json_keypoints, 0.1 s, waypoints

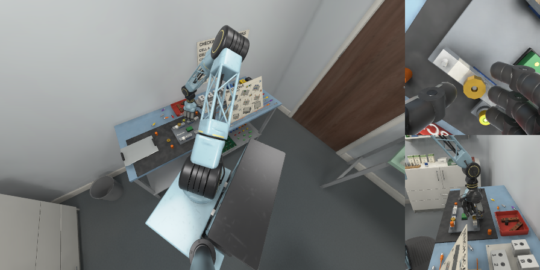R 453 -512 97, 0 0 -100, -13 99 0, 36, tips 0 -31 176, 30 28 178, 0 29 178, -30 28 178. Base. Camera -24 140 967, 28 -50 -82, -87 -49 0
{"arm": {"points": [452.9, -511.8, 216.7, 456.3, -540.2, 96.8, 448.8, -484.5, 96.6], "thumb": [0.0, -30.8, 175.9], "index": [30.3, 28.4, 178.0], "middle": [0.0, 28.7, 178.3], "ring": [-30.3, 28.4, 177.8]}, "base": [0.0, 0.0, 0.000]}

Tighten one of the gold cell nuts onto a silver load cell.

{"arm": {"points": [452.9, -512.2, 216.9, 472.5, -533.0, 97.0, 434.3, -491.2, 96.8], "thumb": [0.0, -30.7, 175.9], "index": [30.3, 28.0, 178.2], "middle": [0.0, 29.8, 178.1], "ring": [-30.3, 28.5, 177.8]}, "base": [0.0, -0.1, -0.001]}
